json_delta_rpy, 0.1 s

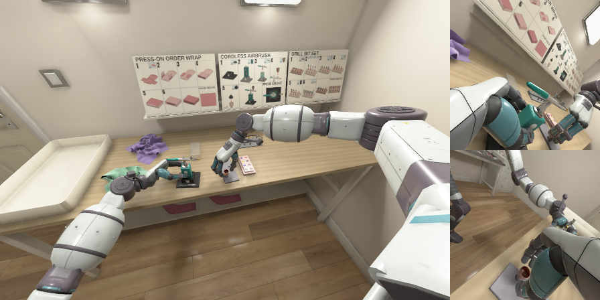R 644 -301 51, -1 0 -100, 0 100 0, 40, tips 21 28 153, 30 88 155, 6 89 154. L 725 -118 69, -44 -86 -26, -89 45 0, 30, tips 22 -33 153, 30 -83 155, 6 -84 155. Camera 207 -42 609, 67 -38 -64, -50 -87 0

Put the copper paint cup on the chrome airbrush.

{"right": {"position": {"x": 0.0, "y": -0.1, "z": -1.3}}, "left": {"grip": 0.13}}
